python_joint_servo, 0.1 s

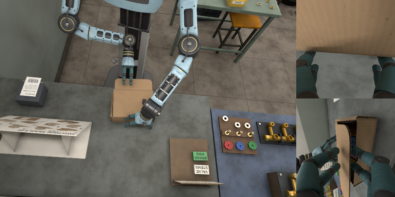R joints 38 11 -105 100 -28 -83 -83, 382 76 123, 85 20 -48, -47 -11 -88, 22, tips 19 -19 131, 19 19 131, -19 19 131, -19 -19 131. L joints 68 23 -102 47 98 -56 -56, 568 188 53, 2 -18 -98, -23 96 -17, 112, tips 19 66 131, 19 -66 131, -19 -66 131, -19 66 131. Torso joints 854. Base. Camera 934 198 1062, -46 1 -89, -21 97 12
right.servo_j([0.663, 0.200, -1.829, 1.754, -0.482, -1.457, -1.446])
right.gripper.move(0.022)
right.move_thumb(0.019, -0.019, 0.131)
right.move_index(0.019, 0.019, 0.131)
right.move_middle(-0.019, 0.019, 0.131)
right.move_ring(-0.019, -0.019, 0.131)
left.servo_j([1.184, 0.407, -1.773, 0.824, 1.717, -0.982, -0.972])
left.gripper.move(0.112)
left.move_thumb(0.019, 0.066, 0.131)
left.move_index(0.019, -0.066, 0.131)
left.move_middle(-0.019, -0.066, 0.131)
left.move_ring(-0.019, 0.066, 0.131)
torso.move(0.854)
base.move(0.000, 0.000, 0.000)

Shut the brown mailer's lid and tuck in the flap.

right.servo_j([0.651, 0.216, -1.788, 1.822, -0.347, -1.480, -1.522])
right.move_thumb(0.019, -0.020, 0.131)
right.move_index(0.019, 0.020, 0.131)
left.servo_j([1.184, 0.408, -1.774, 0.825, 1.717, -0.982, -0.973])
left.move_index(0.019, -0.066, 0.132)
